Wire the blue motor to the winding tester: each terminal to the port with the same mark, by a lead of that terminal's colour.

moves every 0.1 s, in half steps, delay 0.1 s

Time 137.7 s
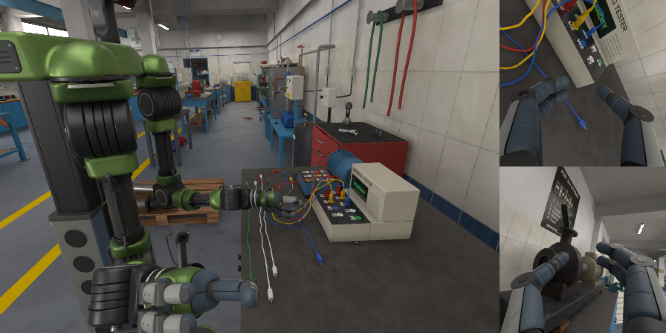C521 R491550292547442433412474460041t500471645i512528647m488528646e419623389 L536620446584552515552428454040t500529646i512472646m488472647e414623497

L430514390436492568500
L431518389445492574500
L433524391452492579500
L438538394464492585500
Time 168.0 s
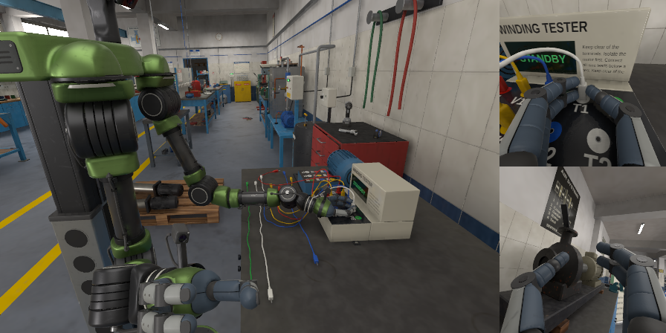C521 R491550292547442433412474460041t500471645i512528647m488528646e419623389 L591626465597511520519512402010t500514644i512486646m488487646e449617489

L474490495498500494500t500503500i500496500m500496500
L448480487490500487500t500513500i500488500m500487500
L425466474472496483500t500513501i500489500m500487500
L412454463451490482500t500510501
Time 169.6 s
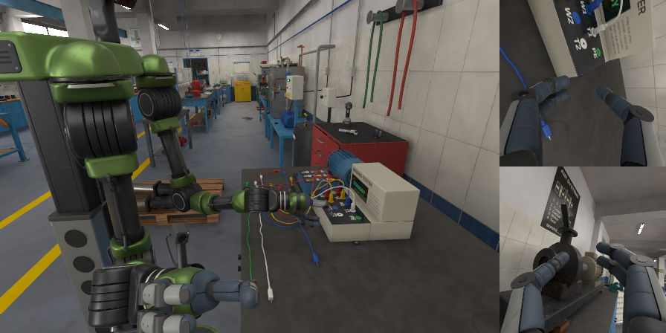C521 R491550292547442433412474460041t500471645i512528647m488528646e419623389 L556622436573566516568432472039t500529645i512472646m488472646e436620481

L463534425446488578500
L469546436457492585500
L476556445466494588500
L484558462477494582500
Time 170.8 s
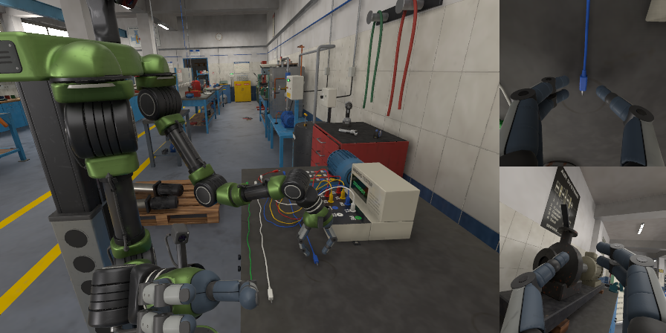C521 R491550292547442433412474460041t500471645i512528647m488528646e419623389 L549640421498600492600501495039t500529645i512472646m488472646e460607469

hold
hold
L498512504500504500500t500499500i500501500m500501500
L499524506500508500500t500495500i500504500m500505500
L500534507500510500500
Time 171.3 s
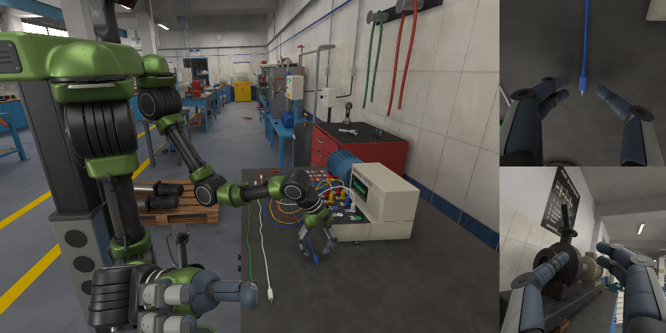C521 R491550292547442433412474460041t500471645i512528647m488528646e419623389 L549641421498600493600501494038t500528645i512473646m488473646e460607469

L499532506t500496500i500504500m500505500
L498524504500506500500t500496500i500504500m500505500
Lt500496500i500504500m500505500
Lt500496500i500504500m500505500
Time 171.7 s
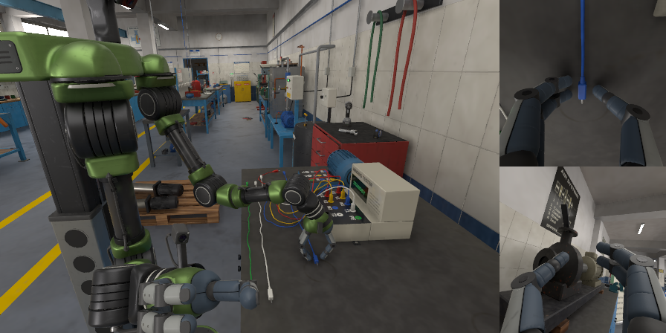C521 R491550292547442433412474460041t500471645i512528647m488528646e419623389 L549646421498600493600501490027t500522645i512478646m488479646e460608470

Lt500496500i500504500m500505500
Lt500496500i500504500m500505500
Lt500496500i500504500m500505500
Lt500496500i500504500m500505500
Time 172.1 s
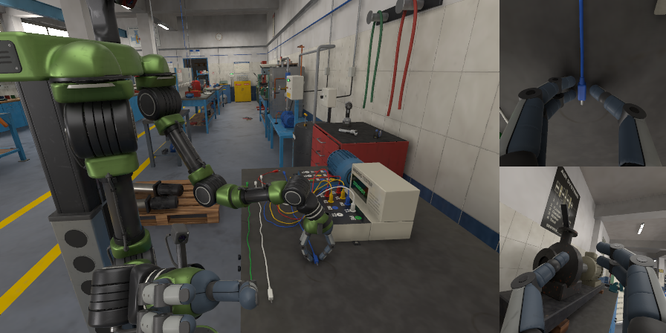C521 R491550292547442433412474460041t500471645i512528647m488528646e419623389 L549646421498600493599501490017t500518645i512482646m488485647e460608470

Lt500496500i500504500m500505500
Lt500496500i500504500m500505500
Lt500498500i500504500m500502500
Lt500501500i500504500m500500499
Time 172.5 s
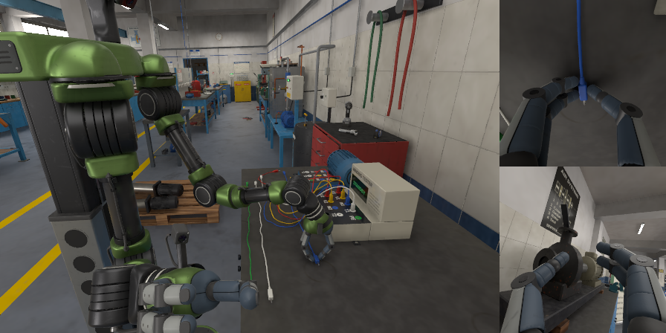C521 R491550292547442433412474460041t500471645i512528647m488528646e419623389 L549646421498600493599501490010t500515645i512486646m488489647e460608470

Lt500496499i500502500m500504499
Lt500488495i500507497m500510496
Lt500481491i500512495m500516494
Lt500480490i500514494m500517492
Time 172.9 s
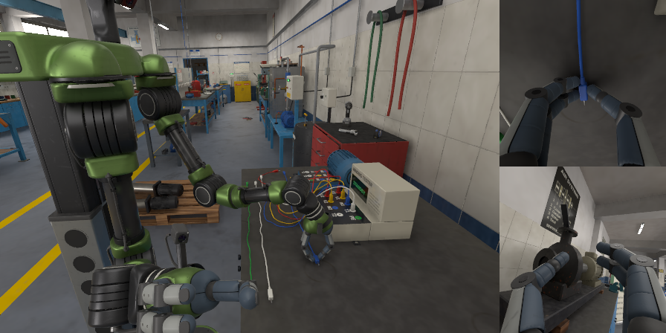C521 R491550292547442433412474460041t500471645i512528647m488528646e419623389 L549646421498600493599501490007t500513645i512488646m488490647e460608470

Li500514494
hold
hold
L497488502499500488500
L495470504500502473500
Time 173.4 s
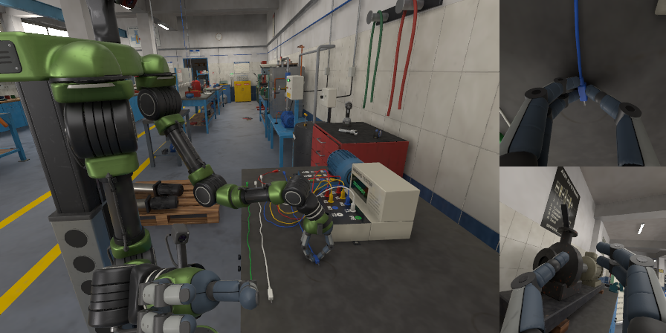C521 R491550292547442433412474460041t500471645i512528647m488528646e419623389 L549646421498600493599501490006t500512644i512488646m488490647e459608470

L495442506503504448500t500484493i500512495m500515493
L493418510507506427500t500488495i500509497m500512495
L493406518515510411500t500487494i500510496m500513494
L496404525522512406500t500485493i500512495m500515494
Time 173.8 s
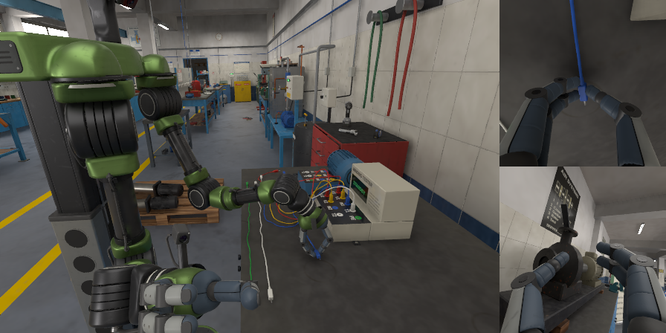C521 R491550292547442433412474460041t500471645i512528647m488528646e419623389 L549637422526597495596474487006t500512644i512488646m488490647e447615474

L504406535532514406500t500483492i500513494m500516493
L509410546540514410500t500482491i500514494m500517492
L514416559549514413500
L517422570557516420500
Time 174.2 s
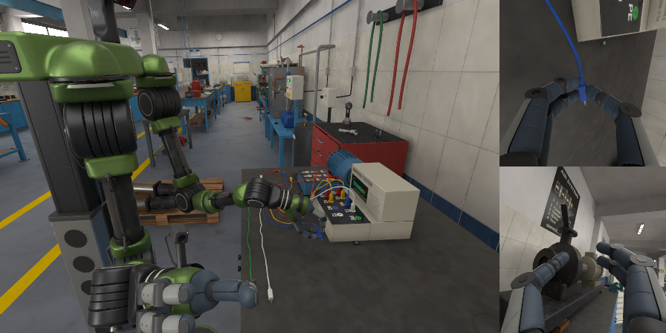C521 R491550292547442433412474460041t500471645i512528647m488528646e419623389 L552622428569572506571435473006t500512644i512488646m488490647e434620481

L521432577567516427500
L523442583573516435500
L523460580575514446500
L525472576570512457500
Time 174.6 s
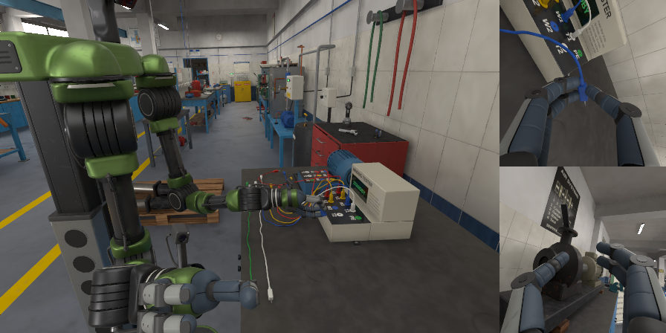C521 R491550292547442433412474460041t500471645i512528647m488528646e419623389 L556611441592535518539428443006t500512644i512488646m488490647e427622488

L527484572570510467500t500483492
L532494576576508475500t500488495i500509496m500512495
L537506582582506483500
L541516582583506490500
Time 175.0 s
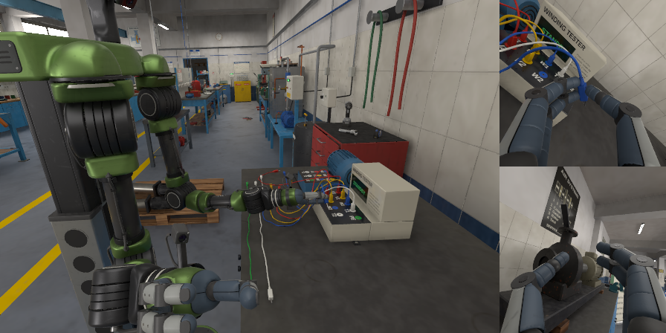C521 R491550292547442433412474460041t500471645i512528647m488528646e419623389 L561608452597509522523451416006t500512644i512488646m488490647e425623492

L546526581580504500500
L551538574577504509500
L552544569571502514500
L550548557560502517500i500510496
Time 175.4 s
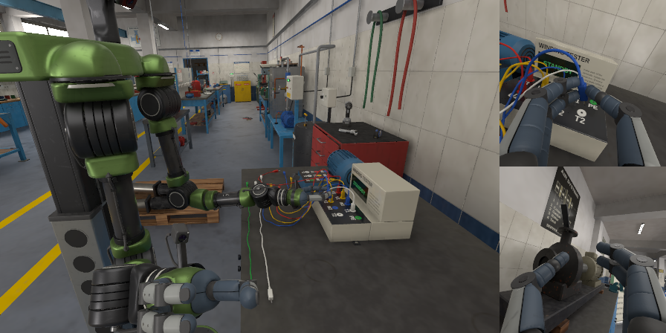C521 R491550292547442433412474460041t500471645i512528647m488528646e419623389 L568611464598499520520492402006t500512644i512488646m488490647e428622493

L545546544545502516500
L533536528530502513500t500485493i500512495m500514493
L522526516517500510500t500488495i500509497m500512495
hold
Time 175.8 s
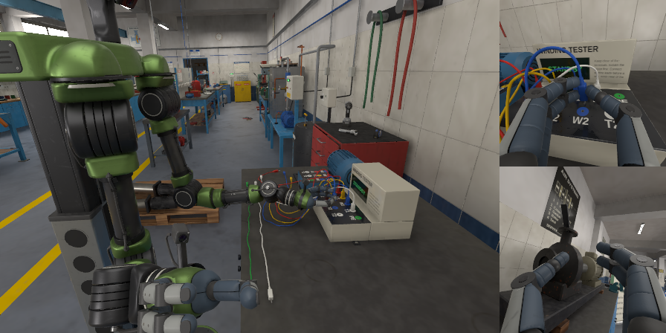C521 R491550292547442433412474460041t500471645i512528647m488528646e419623389 L575618470598502520519516403006t500512644i512488646m488490647e432621493

hold
Li500510496
hold
hold
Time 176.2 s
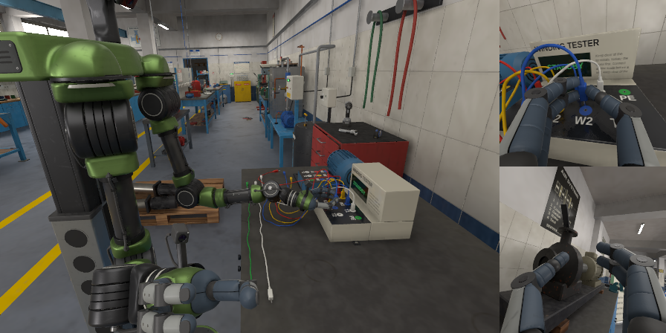C521 R491550292547442433412474460041t500471645i512528647m488528646e419623389 L577620471598503520519520404006t500512644i512488646m488490647e434621493

L498504501501500502500t500486494i500511495m500514494
L498508501502500503500t500484493i500513495m500515493
L498514501m500516493
L497516502
L497518502
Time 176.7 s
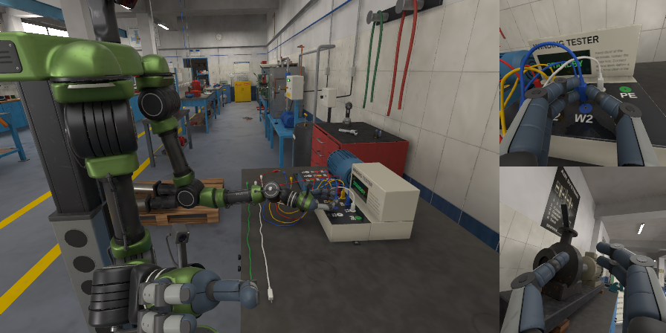C521 R491550292547442433412474460041t500471645i512528647m488528646e419623389 L577622471598504520519521404006t500512644i512488646m488490647e434621493

L497516502
hold
hold
Lt500481491i500515494m500518492
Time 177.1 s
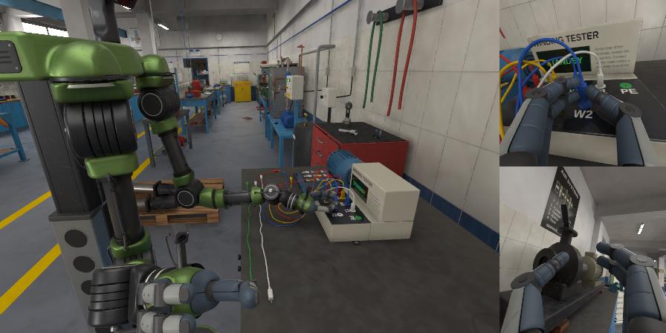C521 R491550292547442433412474460041t500471645i512528647m488528646e419623389 L577624471598504520519521404006t500512644i512488646m488490647e434621493

L498504501t500479489i500517492m500520490
Lt500477487i500519491m500521489
hold
L498504501t500476487m500522489
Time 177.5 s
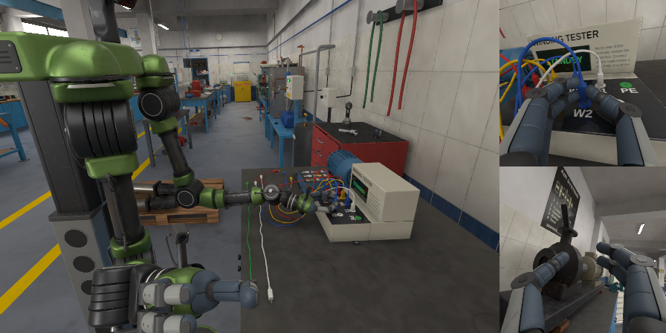C521 R491550292547442433412474460041t500471645i512528647m488528646e419623389 L577624471598504520519521404005t500511643i512488646m488490647e434621493

L498512501500500503500i500520490m500523488
L498522501501500504500
L498530501
L498534501502502506500
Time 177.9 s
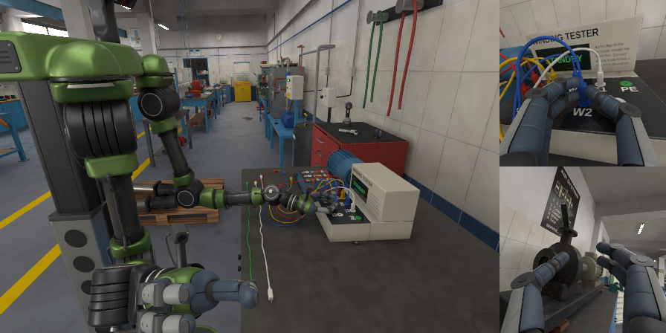C521 R490550292547442433412474460041t500471645i512528647m488528646e419623389 L577625471598505520519522404005t500511643i512488646m488490647e434621492

L500532503
L500532503
L500532503499500506500
L500530503
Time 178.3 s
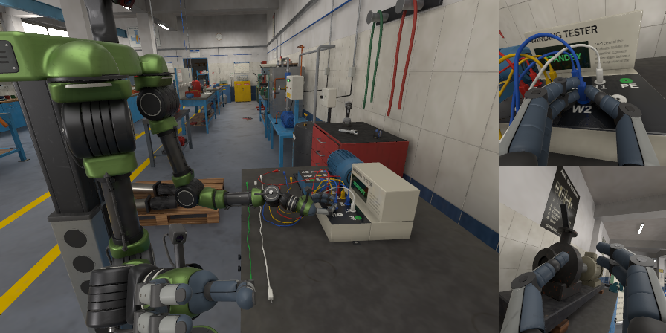C521 R490550292547442433412475460041t500471645i512528647m488528646e419623389 L577626471598504520518523404005t500511643i512487646m488490647e435621492

L500518503498500504500
L497508502497500500500
L497502502
L497500502
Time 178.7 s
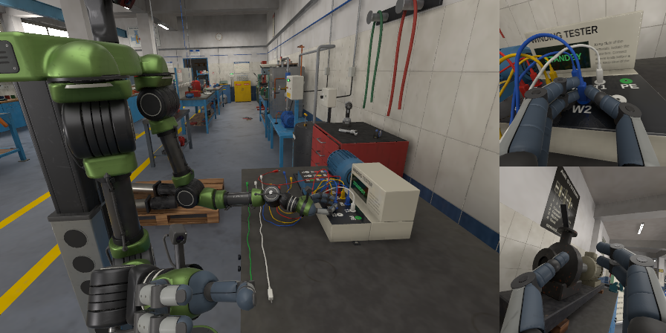C521 R490550292547442433412474460041t500471645i512528647m488528646e419623389 L577626471598504520518522404005t500511643i512488646m488490647e434621492

L497498502
hold
hold
hold
hold
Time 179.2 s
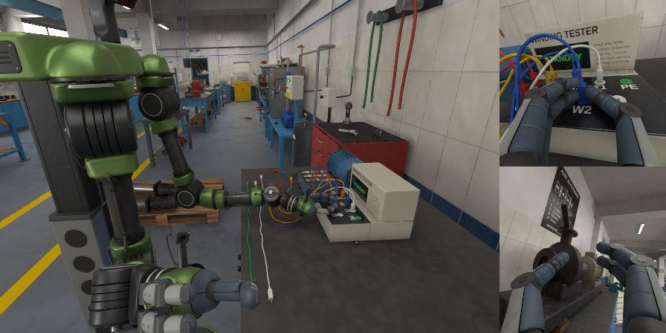C521 R491550292547442433412474460041t500471645i512528647m488528646e419623389 L577626471598505520518522404005t500511643i512488646m488490647e434621493

Lt500485493i500512495m500514493
L498498501t500503499i500496499m500496498
Lt500516502i500486501m500484500
Lt500518502i500484501m500482500
Lt500515502i500487501
L498498501t500506500i500494500m500494500
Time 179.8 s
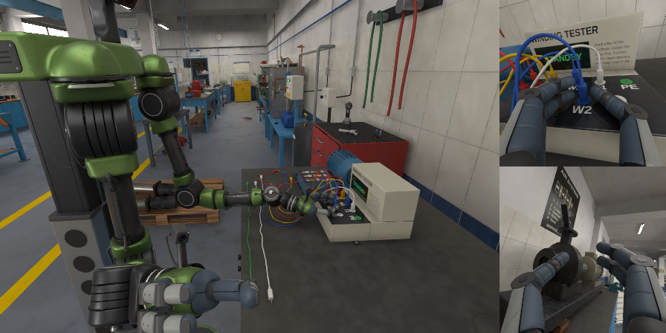C521 R491550292547442433412474460041t500471645i512528647m488528646e419623389 L577626471598505520518522404034t500526645i512475646m488475646e434621493

Lt500501500
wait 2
L493498500i500501500
L476492495498500497500
L453486488492500493500
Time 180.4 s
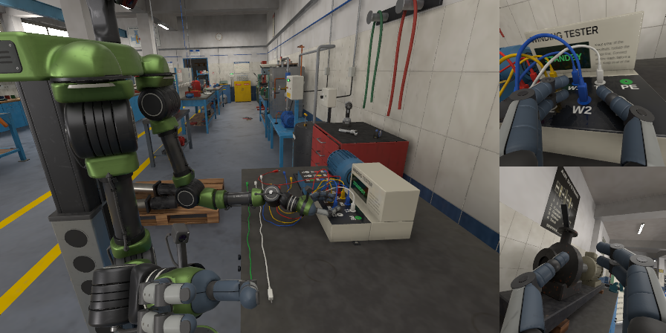C521 R491550292547442433412474460041t500471645i512528647m488528646e419623389 L576626471598505520518522404040t500529645i512472646m488472646e433621493

L419482466477500490500
L391478445460500487500
L377480427443500490500
L379482416428498494500
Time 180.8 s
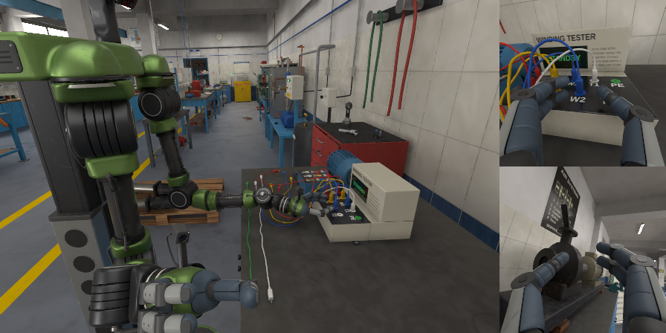C521 R491550292547442433412474460041t500471645i512528647m488528646e419623389 L564623465598502519519507402040t500529645i512472646m488472646e421623494

L387484410418498501500
L396484408412496506500
L406484408412494513500
L411484409413492521500
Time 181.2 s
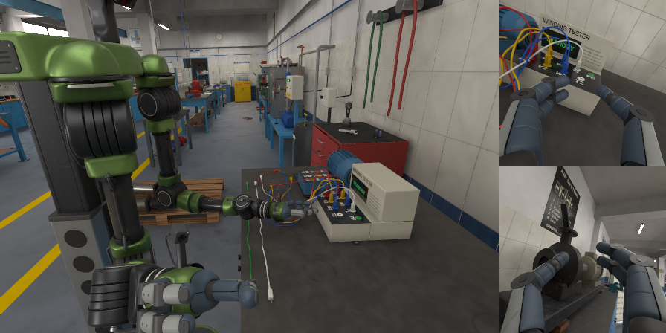C521 R491550292547442433412474460041t500471645i512528647m488528646e419623389 L547621451598511518521465409040t500529645i512472646m488472646e412623498

L416488408414492529500
L416494405415492537500
L417498403416492545500
L419502399418492551500
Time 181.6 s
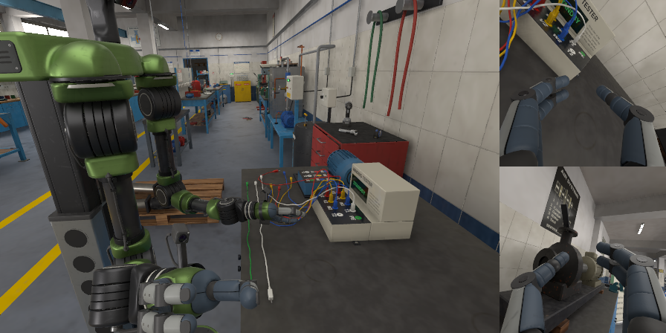C521 R491550292547442433412474460041t500471645i512528647m488528646e419623389 L533620436593533512533431436040t500529645i512472646m488472646e413623498

L419506396424492559500
L417510393431492565500
L415512391437492570500
L413514391444492575500
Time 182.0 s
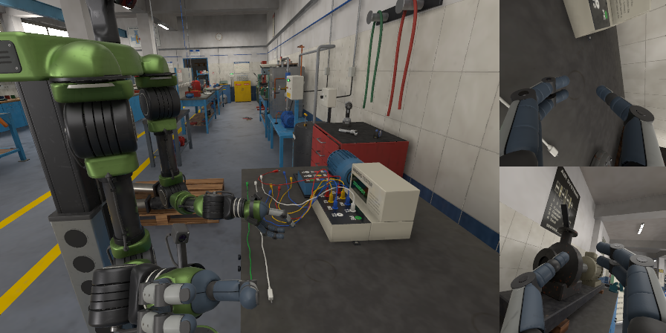C521 R491550292547442433412474460041t500471645i512528647m488528646e419623389 L521621419578563496559425469040t500529645i512472646m488472646e418623492

L414518392451492582500
L417524393459494586500
L423536395473494590500
L431548399486494591500
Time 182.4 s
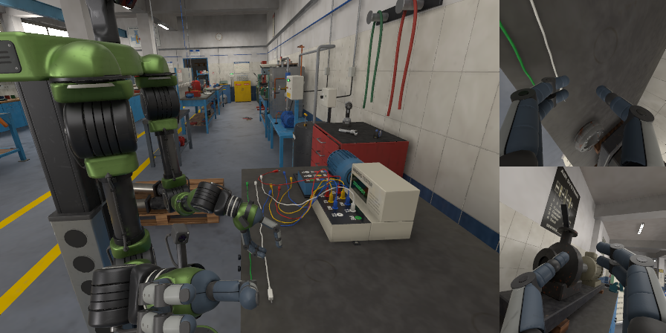C521 R491550292547442433412474460041t500471645i512528647m488528646e419623389 L507626401545587478587452490040t500529645i512472646m488472646e426621479

L445558416503494580500
L459562436517496565500
L473554460522498546500
L484540479519498528500
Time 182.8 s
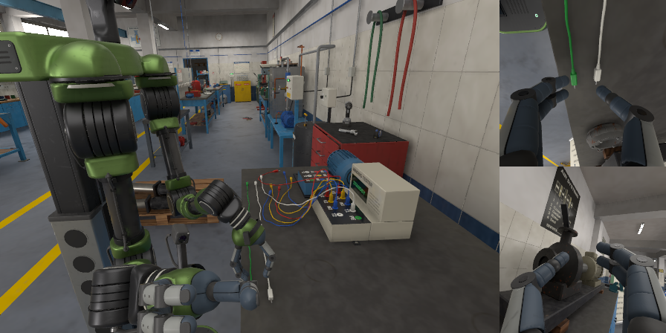C521 R491550292547442433412474460041t500471645i512528647m488528646e419623389 L498635387506598480599492493040t500529645i512472646m488472646e435616465

L492524493514498515500
hold
L498504501
hold
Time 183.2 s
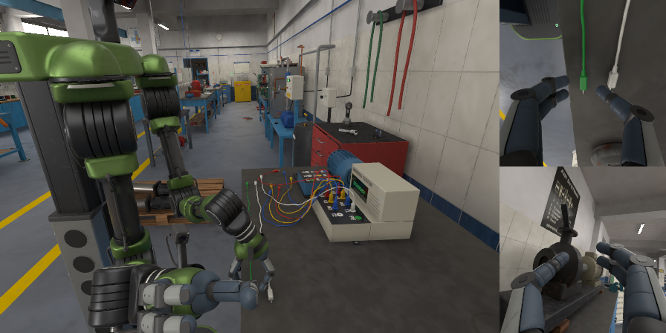C521 R491550292547442433412474460041t500471645i512528647m488528646e419623389 L497640385497599488600502493040t500529645i512472646m488472646e437614462

hold
hold
L500512503t500498500i500502500m500502500
L498526504t500496500i500504500m500505500
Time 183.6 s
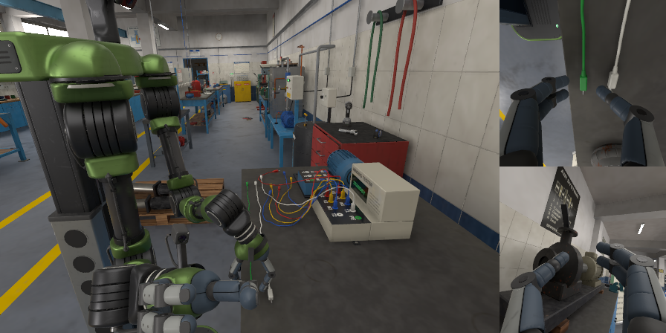C521 R491550292547442433412474460041t500471645i512528647m488528646e419623389 L497640385497599488600502493040t500529645i512472646m488472646e437614462

L499536506t500496500i500504500
L498534504500500500500t500496500i500504500m500505500
L500524503t500496500i500504500m500505500
Lt500496500i500504500m500505500
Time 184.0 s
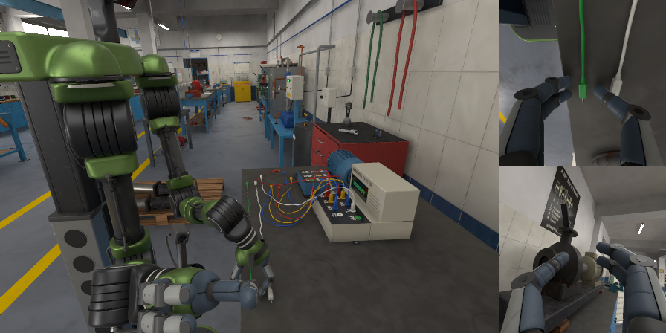C521 R491550292547442433412474460041t500471645i512528647m488528646e419623389 L497646386497599488600503493028t500524645i512478646m488478646e436615463

Lt500496500i500504500m500504500
Lt500496500i500504500m500504500
Lt500496500i500504500m500504500
Lt500496500i500504500m500504500
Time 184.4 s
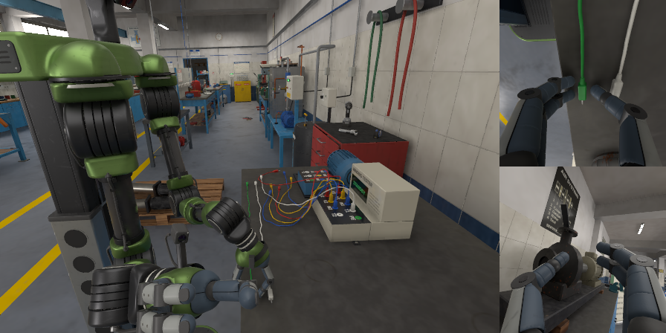C521 R491550292547442433412474460041t500471645i512528647m488528646e419623389 L497646386497599488600502493020t500519645i512481646m488483646e436615463

Lt500496500m500505500
Lt500496500i500504500m500505500
Lt500496500m500505500
Lt500496500i500504500m500505500
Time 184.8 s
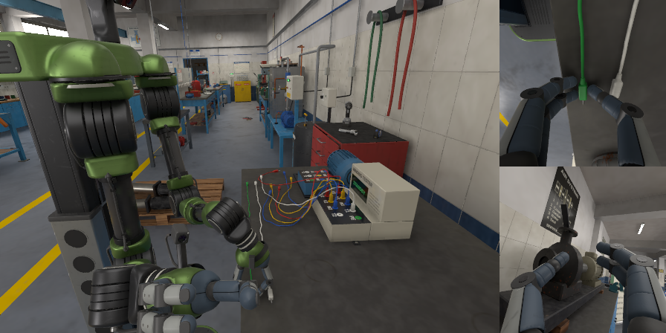C521 R491550292547442433412474460041t500471645i512528647m488528646e419623389 L497646386497599488600502493012t500515645i512484646m488488647e436615463

Lt500501501i500503501m500500499
Li500503501m500499500
Lt500502500i500504500
Lt500499500i500499500m500501500
